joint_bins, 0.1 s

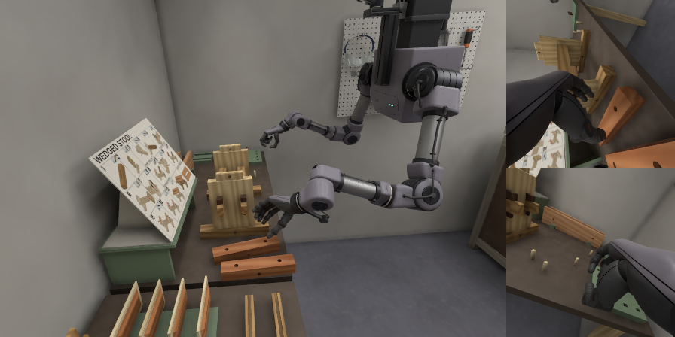R joints 1 20 115 20 -60 16, 536 -323 920, 30 19 -94, 95 -8 29, 8, tips 15 30 108, 22 63 110, 5 43 74, -11 40 66, -27 38 59. L joints 12 27 98 57 -60 -92, 594 355 891, 69 16 -71, -22 97 0, 66, tips 15 -6 124, 24 -87 125, 5 -87 125, -14 -88 122, -37 -87 109. Torso joints 624. Base. Camera 631 1069 1416, -1 -91 -40, -100 3 -5

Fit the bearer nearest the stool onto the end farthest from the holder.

128 128 128 128 128 128 22 128 128 128 128 128 128 128 128 128 128 128 128 128 128 128 128 128 128 128 128 128 176 128 128 128 128 128 128 128 128 128 128 128 128 128 128 128 128 128 128 128
